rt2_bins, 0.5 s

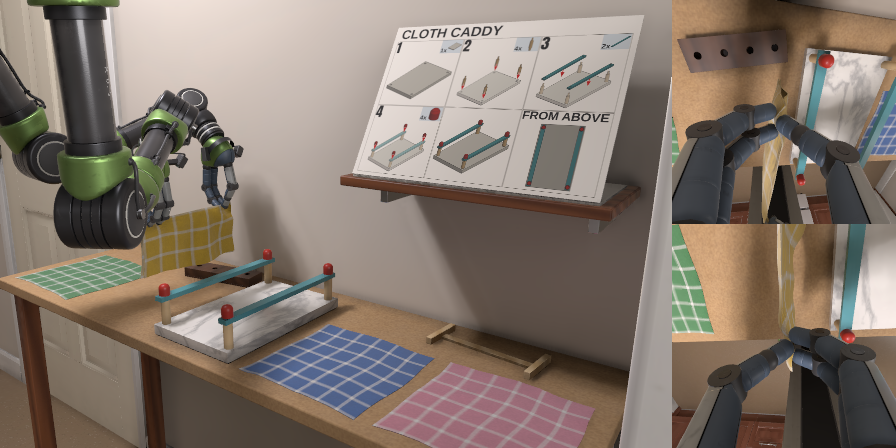R 369 62 218, 0 12 -99, 0 -99 -12, 0, tips 0 0 142, 12 13 146, -12 15 145. L 566 51 218, 0 -14 -99, 0 -99 14, 0, tips 0 1 144, 12 -15 145, -12 -12 147. Base. Camera -350 -948 501, 78 57 -24, 59 -81 1

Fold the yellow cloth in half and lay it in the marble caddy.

0 129 118 128 128 128 128 255 128 128 128 128 128 128 128 128 128 129 118 128 128 128 128 255 128 128 128 128 128 128 128 128 128 128 128 128
